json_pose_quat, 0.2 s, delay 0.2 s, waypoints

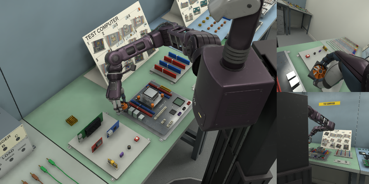R 342 -259 106, -24 10 -97, 36 93 0, 45, tips 13 10 104, 20 68 105, 5 68 106, -9 35 47, -18 35 43. Base. Camera 394 571 1043, -10 -69 -72, -99 14 0
{"arm": {"position": [0.342, -0.259, 0.106], "rotation": [0.127, -0.182, -0.975, -0.026], "gripper": 0.045, "thumb": [0.013, 0.010, 0.104], "index": [0.020, 0.068, 0.105], "middle": [0.005, 0.068, 0.106], "ring": [-0.009, 0.035, 0.047], "little": [-0.018, 0.035, 0.043]}, "base": [0.000, 0.000, 0.000]}

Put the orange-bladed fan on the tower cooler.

{"arm": {"position": [0.343, -0.259, 0.105], "rotation": [0.127, -0.184, -0.974, -0.027], "gripper": 0.031, "thumb": [0.014, 0.030, 0.101], "index": [0.019, 0.059, 0.104], "middle": [0.005, 0.057, 0.103], "little": [-0.018, 0.034, 0.044]}, "base": [-0.005, 0.009, -0.231]}
